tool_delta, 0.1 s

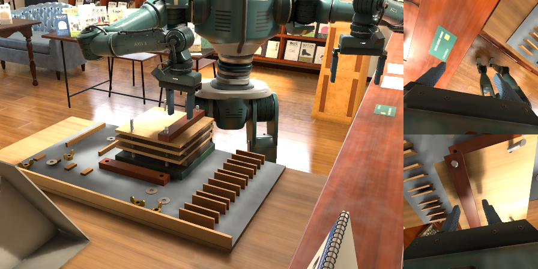R -53 435 1100, 0 100 2, -88 -1 47, 51. L 440 339 1138, 0 100 0, -99 0 13, 110. Base. Camera 603, 1 42 91, 100 -2 0

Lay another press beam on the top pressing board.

R529545484491486520503 L500500500 B500500500
